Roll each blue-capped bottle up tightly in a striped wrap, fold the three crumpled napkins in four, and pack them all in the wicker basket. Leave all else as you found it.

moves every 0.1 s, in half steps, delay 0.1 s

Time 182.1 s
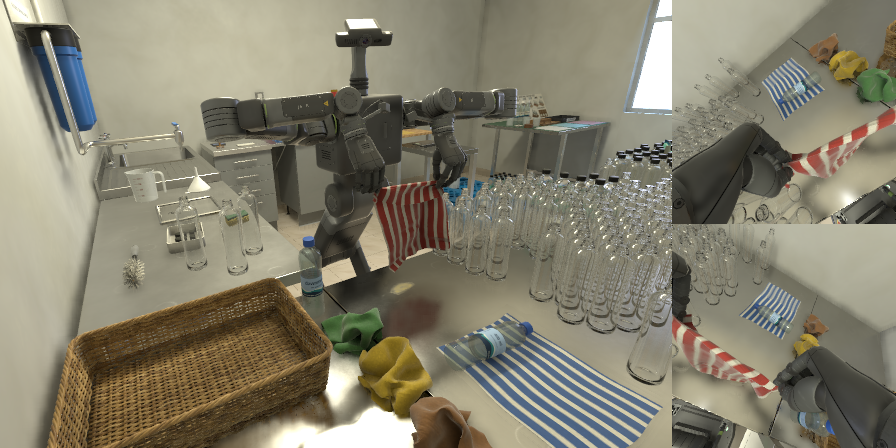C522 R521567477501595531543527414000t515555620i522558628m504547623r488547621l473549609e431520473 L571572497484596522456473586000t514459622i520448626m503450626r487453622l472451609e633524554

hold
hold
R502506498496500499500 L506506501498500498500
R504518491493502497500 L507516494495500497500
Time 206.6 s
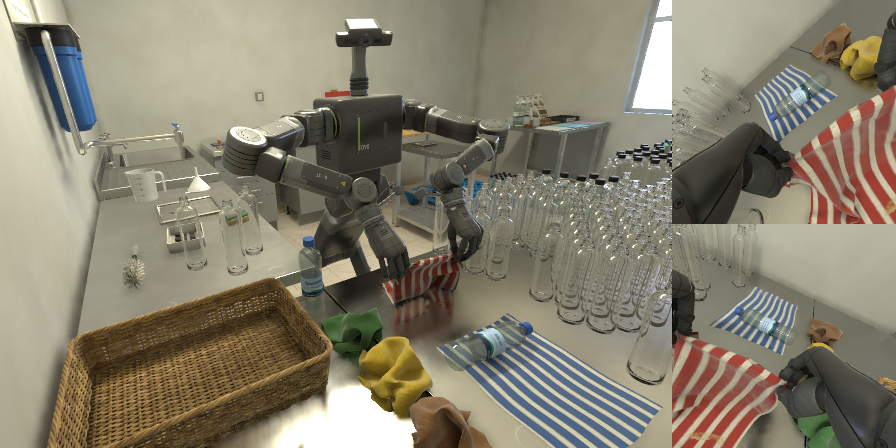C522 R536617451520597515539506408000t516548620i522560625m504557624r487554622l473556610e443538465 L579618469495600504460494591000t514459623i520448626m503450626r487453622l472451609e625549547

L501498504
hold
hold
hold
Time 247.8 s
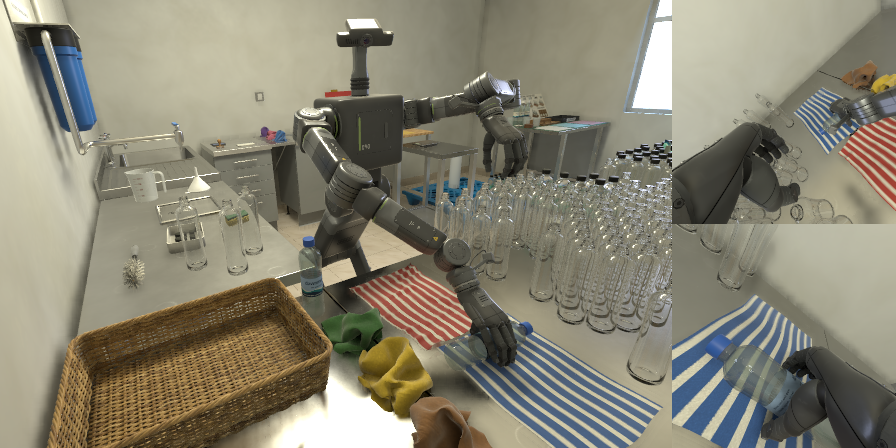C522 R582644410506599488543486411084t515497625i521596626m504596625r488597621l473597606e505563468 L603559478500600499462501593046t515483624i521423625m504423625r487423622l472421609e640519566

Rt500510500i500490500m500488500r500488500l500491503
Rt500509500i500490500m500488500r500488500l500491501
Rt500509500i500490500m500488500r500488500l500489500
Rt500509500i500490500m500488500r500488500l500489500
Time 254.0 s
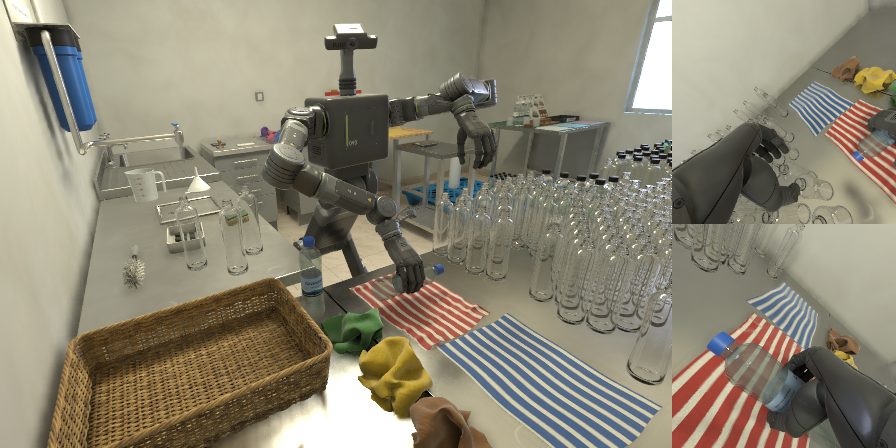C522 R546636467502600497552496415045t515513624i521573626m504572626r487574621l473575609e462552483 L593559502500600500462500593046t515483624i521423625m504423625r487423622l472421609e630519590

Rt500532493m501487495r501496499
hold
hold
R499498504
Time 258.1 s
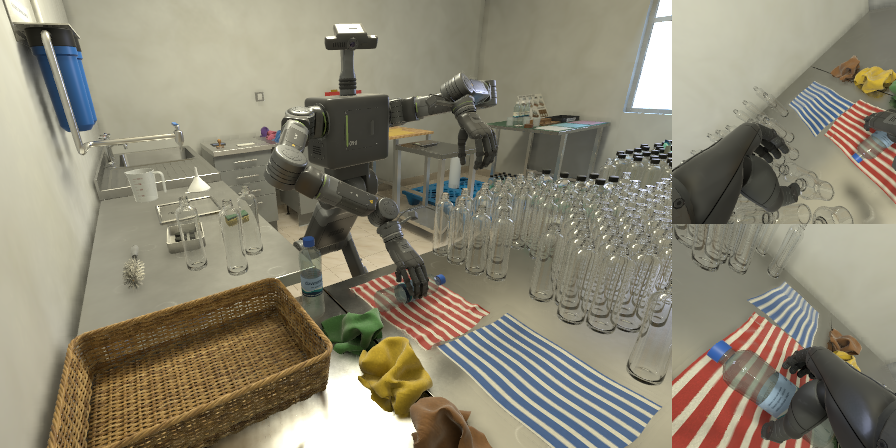C522 R547636467502600497552496415083t515498624i521595626m504596626r488596622l473597606e463552483 L594559501500600500462500593046t515483624i521423625m504423625r487423622l472421609e630519589

R466458511503502495500t500504500i500496500m500496500
R450474514503502495500t500504500i500497500m500499500r500496500l500497501
R438486517505504493500t500513500i500493500m500495500r500497500l500497501
R436490519505502493500t500502500i500499500r500496500l500497501
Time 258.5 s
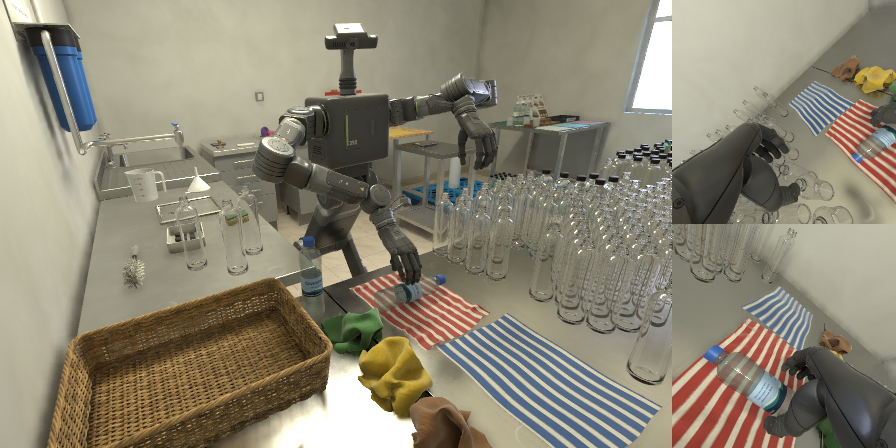C522 R541628469504600498551496414072t515505625i521591626m504593626r488591622l473593608e454547483 L594559501500600500462500593046t515483624i521423625m504423625r487423622l472421609e630519589

R436494519505502493500t500500499i500497500m500495500r500496500l500496501
R439498521505502493500t500497499i500498499m500495499r500495500l500495501
R439508521m500495500r500497500e439496521
R441516520503500495500t500502500i500496500m500495500r500497500l499497500e447496521
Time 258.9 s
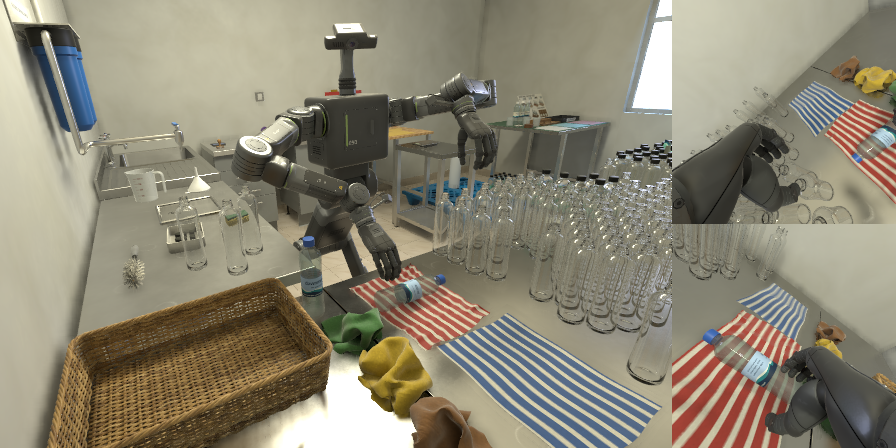C522 R529627472510600501549496413063t515509624i521587626m504587625r488586622l473587609e440546487 L593559501500600500462500593046t515483624i521423625m504423625r487423622l472421609e630519589

R446526517503500495500t500507500m500499500
R451532518504500497500t500514499i500494500m500498499r500498500
R458534517504500497500t500501500i500499500m500499500
R468528513t500496500i500499500m500498500
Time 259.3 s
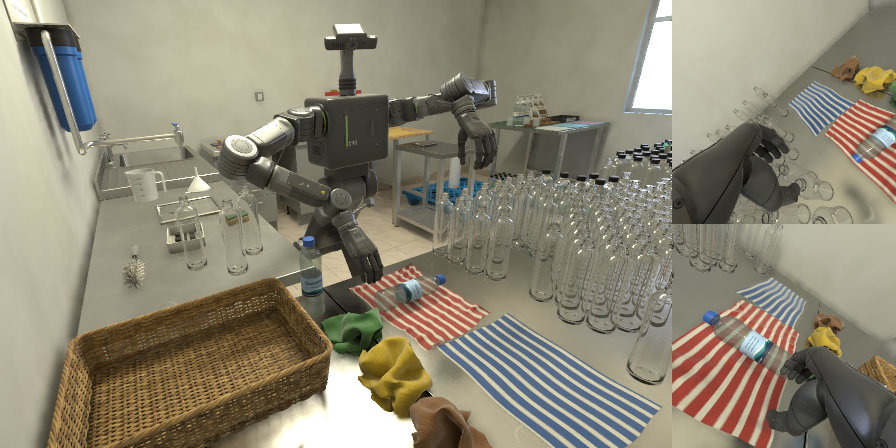C522 R518632476513599503549497413051t515516624i521582626m504583625r488583622l472584609e430547491 L593559501500600500462500593046t515483624i521423625m504423625r487423622l472421609e630519589

R483516507i500501500
R493504506
hold
hold
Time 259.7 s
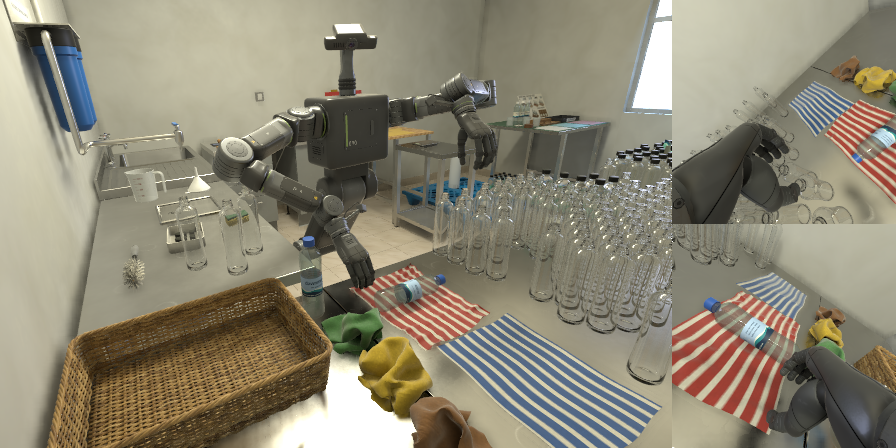C522 R513636477513599504549497413054t515513624i521581625m504581625r488582622l472584609e427548493 L593559501500600500462500593046t515483624i521423625m504423625r487423622l472421609e630519589

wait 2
L500500502
L498512498500498500500
L488548490502494500500
L474598483506488499500e481530457
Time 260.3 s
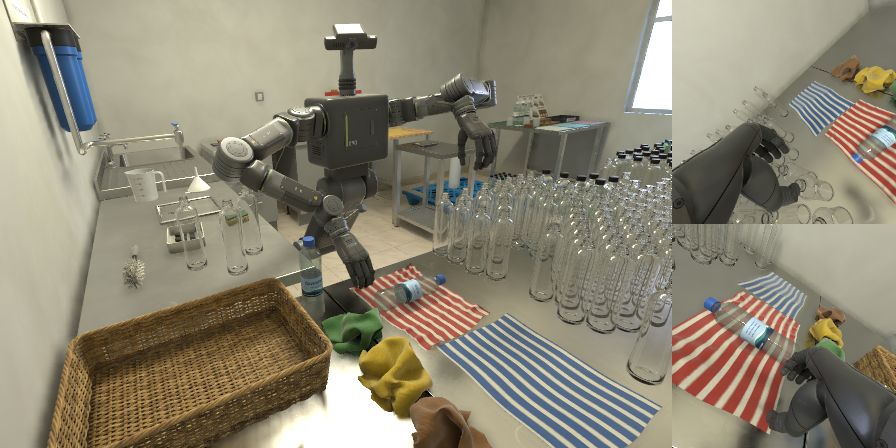C522 R513636477513599504549497413054t515513624i521582625m504581625r488582622l472584609e427548493 L593560501500600500462500593046t515483624i521423625m504423625r487423622l472421609e630519589

L457650478508482498500e467544435
L439684480505480497500e454562424
L419706492501484496500e445578421
R500498502 L406702509497490495500e436582425
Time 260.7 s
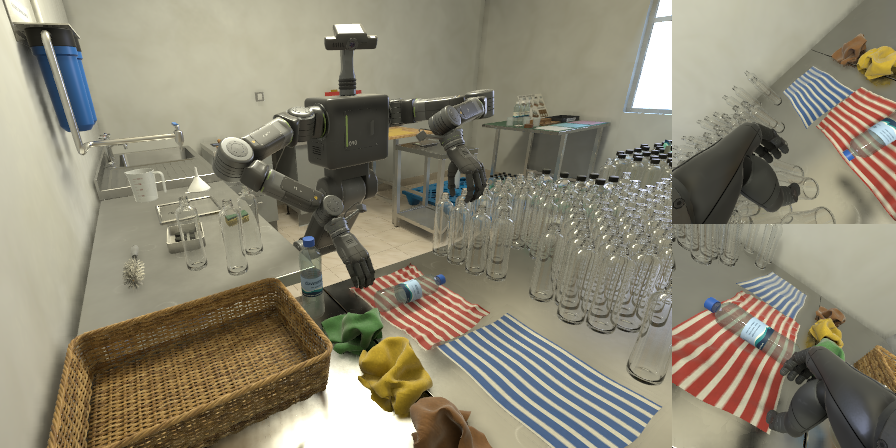C522 R513636477513599504549497413054t515513624i521582625m504581625r488582622l472584609e427548493 L585587497501600505452496588046t515483624i521423625m504423625r487423622l472421609e624528577

L399686525493496497500e429578433
L403660534490500500500e432576446
L417622533490502502500e443562462
L440576526493502504500e458542476
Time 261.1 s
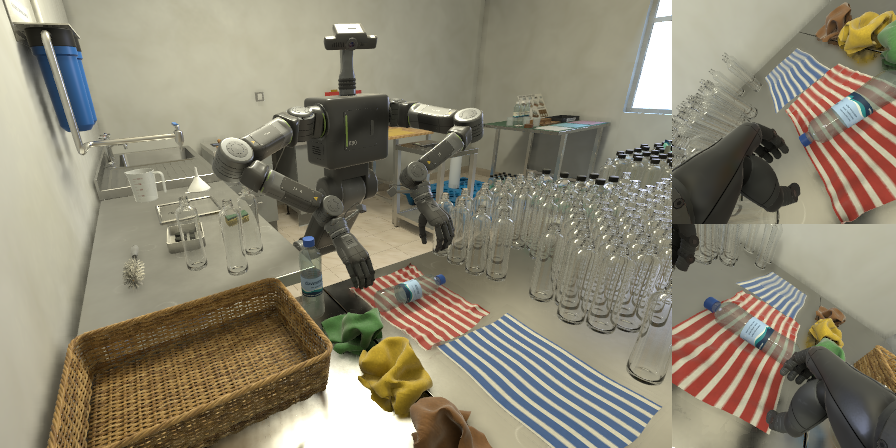C522 R513636477513599504549497413054t515513624i521582625m504581625r488582622l472584609e427548493 L566625499503600502449500586046t515483624i521423625m504423625r487423622l472421609e611544564

L469536517496502503500e477520488
hold
hold
hold
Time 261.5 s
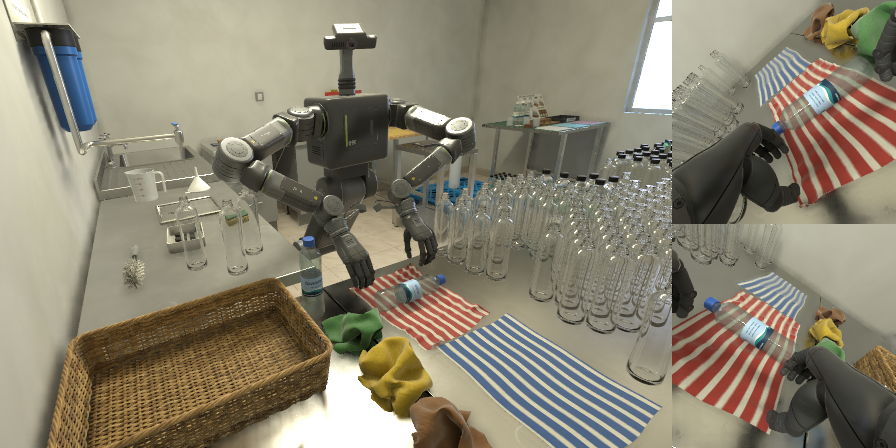C522 R513636477513599504549497413054t515513624i521582625m504581625r488582622l472584609e427548493 L558636503501600499450502587046t515483624i521423625m504423625r487423622l472421609e605549561

L500498502
L500500502t500502500i500499500m500499500r500499500l500498500
R500508502502500500500 L500508502
R501518504 L498518502t500503500i500497500m500497500r500497500l500497500e499528506
R503530504502500498500 L498530500e496550511
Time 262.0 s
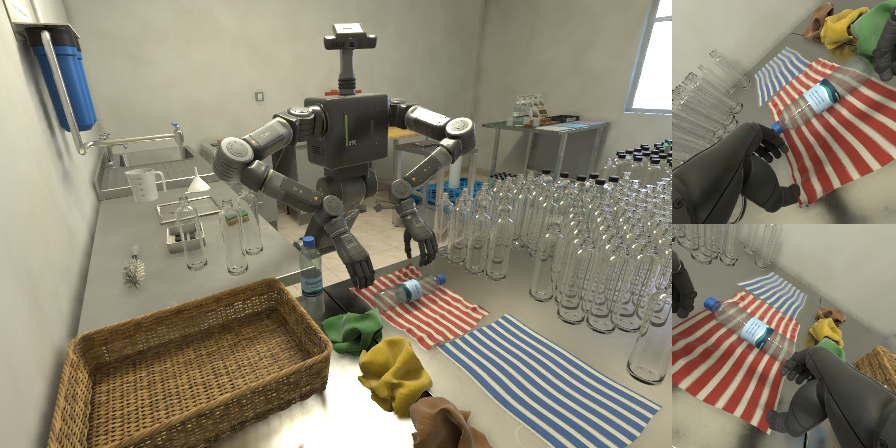C522 R513636477513599505549497413054t515513624i521582625m504581625r488582622l472584609e427548493 L558636503501600499450502587047t515485624i521422625m504422625r487422622l472419609e605550561

R503534504 L498534500t500502500i500498500m500498500r500497500l500498500e497554515
R502532502502498498500 L500532500i500498500m500499500e494542509
R501528504 L498528502m500499500
R498522502500500498500 L498524502
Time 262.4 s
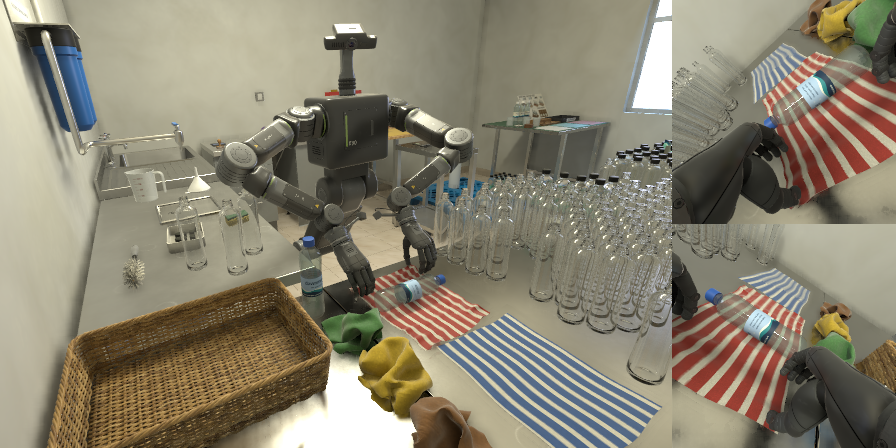C522 R514643477515599506550498413054t515513624i521582625m504581625r488582622l472584609e429552492 L558643502501600499450501587052t515487624i521419625m504419625r487419622l472417609e605559563

R500518502t500502500i500497500m500498500r500497500l500498500 L498520502t500498500i500503500m500502500r500502500l500502500e493524507
R502510500t500505500m500499500r500494500l500494500 L502512500t501495500i500503500
R502508500t501514499i500494499m500498500 L504506499t501498500i500502500
R504508497t501525496i500490498m500495499r500496500l500496500 L505506497t501496500i500502500r500506500l500506500
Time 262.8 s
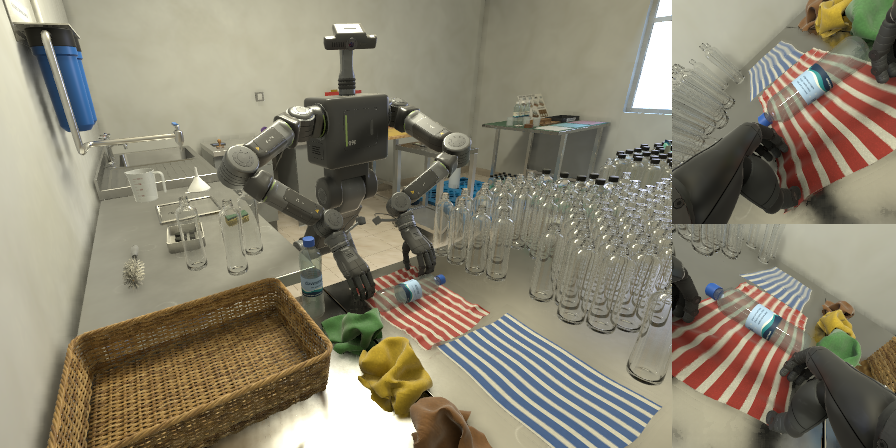C522 R514646477516599506550497413053t515512624i521579625m504580625r488579622l472581609e430554492 L557646502501600499450502587051t514486624i521421625m504420625r487420622l472418609e604563564

R503508495t502530493i500486498m500492499r500497500l500497500 L505506495t501484498i500507499m500504499
R503506495t502523493i500487498m500491499r500495500l500495500 L507506494t502473495i499513498m500507498
R504506497t501513496i500490499m500491500r500495500l500493500 L507506496t503471494i499514498m500508499r500503500l500503500
R502504498t500504500m500493500r499494501l500493500 L505504497t502479494i500512498m500508499r500505500l500505500
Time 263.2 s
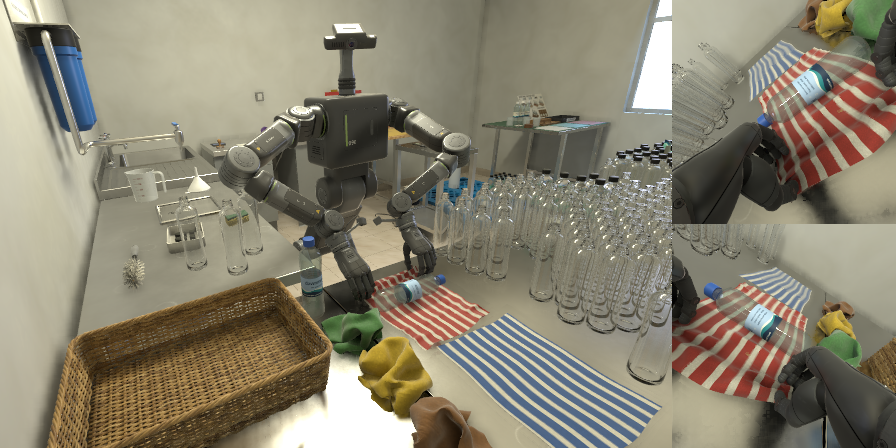C522 R514647476516599505550497413012t517542618i521565623m504572623r488573621l472576609e431554492 L558647501501600499450501587032t515473622i521428624m504425624r487425622l472424609e603563564

R502504500t499499502m500495500r499494501l500493500 L504502499t501488496i500510498m500508499r500508500l500507500
R500504500t499496503m500497501r500494501l500494500 L502500500t500494499i500507499m500507500r500508500l500508500
R500506500i500499501m500498501r500494500l500495500 L502500498t500496500i500506499m500506500r500507500l500506500
R500506500t499497502m500498501r500495500l500496500 L504500497i500506499r500505500l500505500
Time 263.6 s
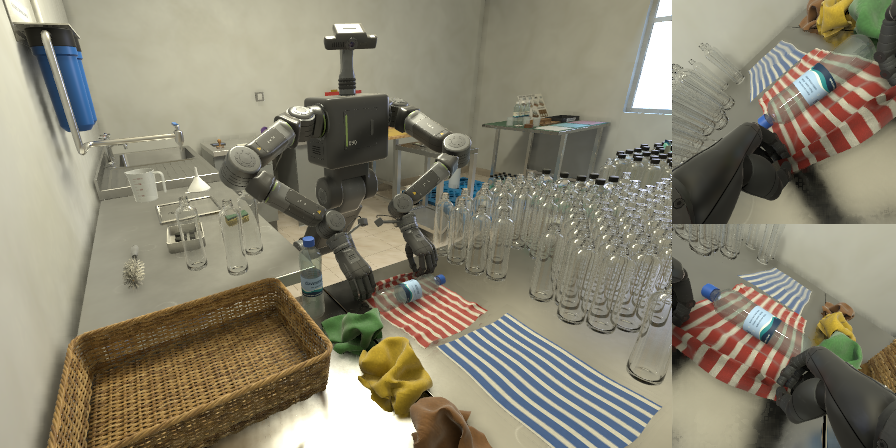C522 R515646475516599505550496413003t517544619i521560623m504565623r488566621l472567609e431554492 L559647500501600498450502587001t517454617i521440623m504435623r487433622l472431609e603563564

R500506500t500501500i500498500m500498500r500495500l500497500 L504502497t500494498i500508498m500505500r500505500l500505500
R500506500t500507498i500495499m500497500r500495500l500497500 L505502497
R500506500t501510496i499494498m500496499 L505502497t500492497i499509497m501504499r500503500l501503500
R502506500t501513495i499492498m500495499r500497500l500498500 L505502497500500500500t501490496i499511497m501504499r500502500l501502500
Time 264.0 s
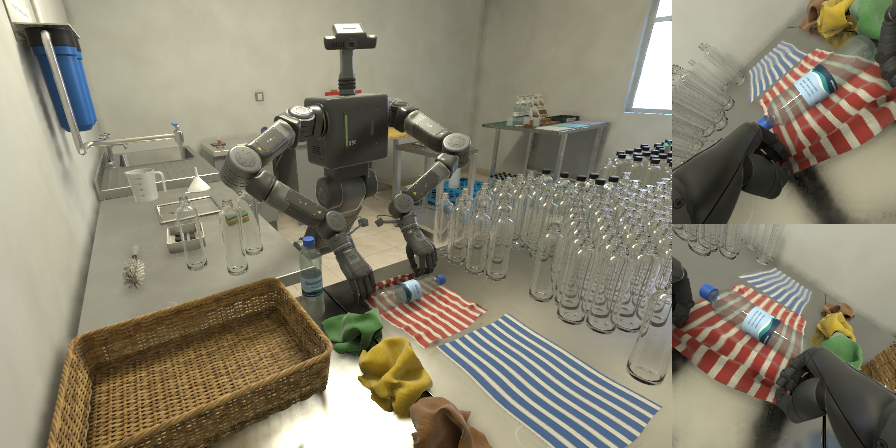C522 R516646474516599505550496413001t516544620i521558623m504561624r488561621l472562609e432554492 L559647499501600498450502587000t517454619i521440624m504440623r487440622l472438609e603563564

R502506500t502514494i499491497m500495499r500497500l500498500 L505502497r500502500l500502500
R502506500t502515494i500490497l500498500 L505502497t501489496i500512497m500504499r500502500l500502500
R502506500t502515493i500489496m500496499r500498501l500498500 L505502497t501488495i500512496m500505499r500502500l500502500
R500504500t502515493i500488496r500498501l500498500 Lt501487495i500513496r500502500l500502500
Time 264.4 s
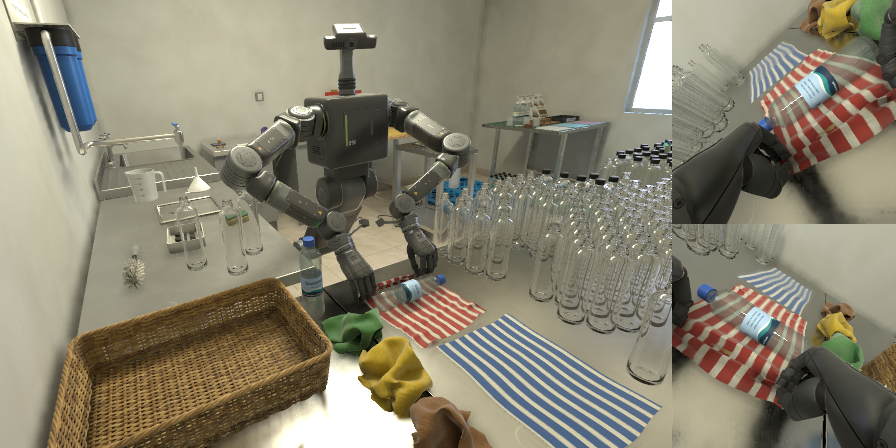C522 R516647473516599505550497413000t516546620i520558624m504557623r488558621l472560609e432554491 L560647498501600498450502587000t517454619i520441624m505441624r487442622l472440609e603563564

Rr500498501l500498500 Lm500505498r500502500l500502500
Rt502513494i499489496m500497500l500498500 Lt501486494i499514495m500505498r500502500l500502500
R499506504t502514494i499488496 Lm500506498r500502500l500502500
Rt502516492i499487495m500496499r500499500l500499500 Lt501485493i499515494
Rt502517492l500499500
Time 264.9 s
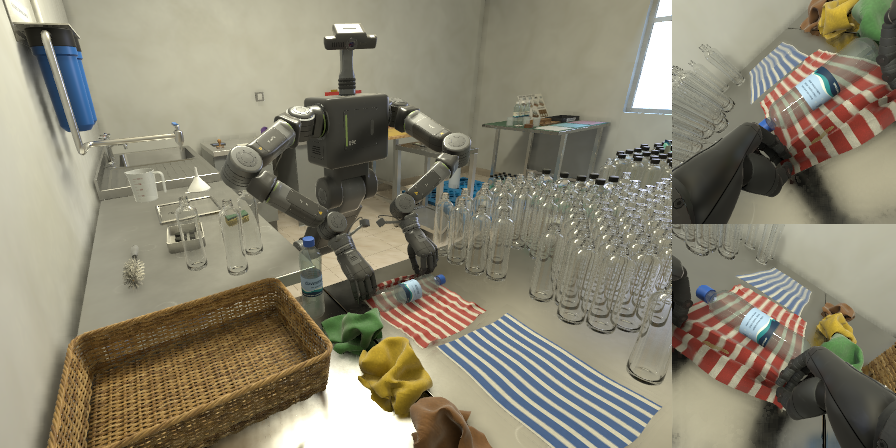C522 R517646473516599505550496413000t516546621i521557625m504556623r488555621l472557609e433554491 L560647498501600498450502587000t517454620i521441625m504444624r487446622l472444610e603563564

Ri499486495m500496499r500498500l500499500 Lr500501500l500501500
Rl500499500
Rm501495499l500499500 Lm500505498
Rt502518492l500499500
Li499516494
Rt502518491i498486494r499499501l500499500 Lt501484493
Rt502518491i498485494m500495498
Rl500499500 Lr500501500
Li499517494m501505498l500501500
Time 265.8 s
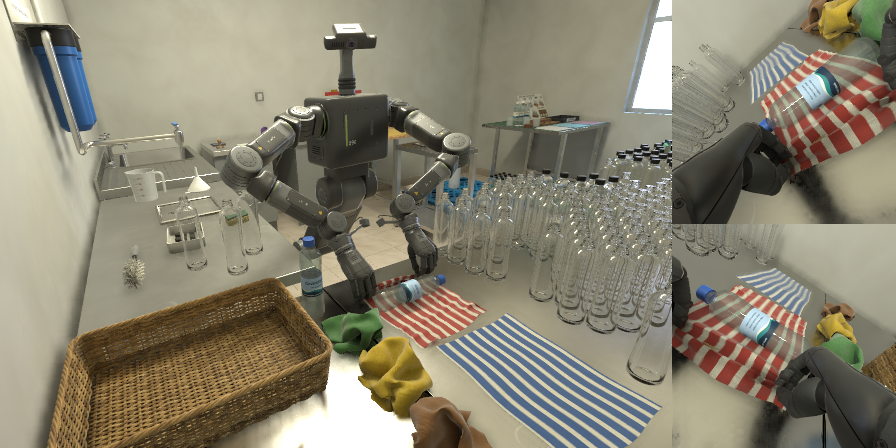C522 R517646473516599505550497413000t516546621i521557625m504555624r487552621l473554609e433554491 L560646498501600498450502587000t518453621i521440625m504445624r487447622l472445609e603563564

R499502504 L502500502
R499492504 L502490502t500484492
R498480502m500494498 L502478500t500483492m500505498r500501500l500501500
R502466498 L502466500
R504460497t502512495i499489496m500496499 L504460499e509472494
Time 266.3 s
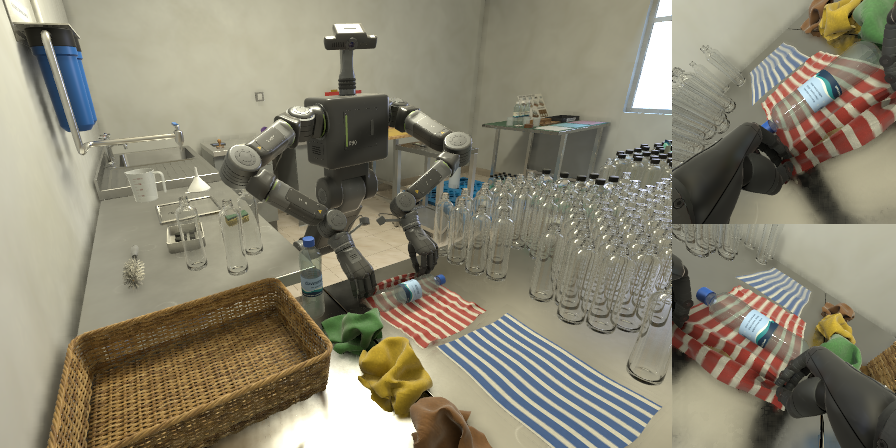C522 R516644473516599506550497413000t516546621i521557625m504555624r487552622l473554609e432553491 L560644498501600498450502587000t518453621i522441626m504446624r487448622l472446610e604562564

R505458497t501504499i499492498m500499500e495476497 L505458497i498518493m500506497
R505462493r500499500e497476496 L507460493
R508462488t501506498m501498499l500499500e499476496 L508462488t500483491r500501500
R509466486 L509466486l500501500
